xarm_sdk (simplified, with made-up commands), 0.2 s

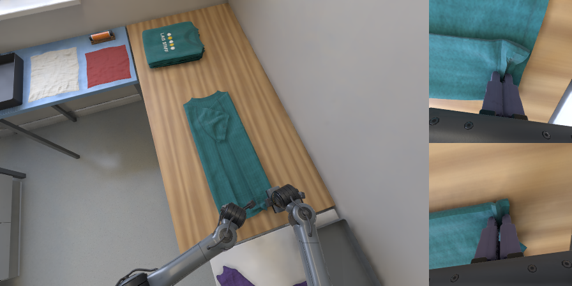R 299 -248 17, 0 0 -100, -94 -35 0, 8. L 229 -65 17, -1 0 -100, -94 -35 1, 5. Base. Head 2 69. Camera 216 2 936, 36 1 -93, 3 -100 0
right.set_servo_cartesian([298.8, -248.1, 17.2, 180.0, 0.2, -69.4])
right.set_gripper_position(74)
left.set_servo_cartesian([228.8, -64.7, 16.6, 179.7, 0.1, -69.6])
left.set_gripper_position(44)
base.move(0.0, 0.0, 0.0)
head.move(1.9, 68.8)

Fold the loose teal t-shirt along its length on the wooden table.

right.set_servo_cartesian([297.6, -247.1, 14.4, 180.0, 0.1, -69.5])
right.set_gripper_position(37)
left.set_servo_cartesian([228.7, -63.4, 14.8, 179.8, 0.2, -69.7])
left.set_gripper_position(0)
base.move(0.1, 0.3, 0.0)
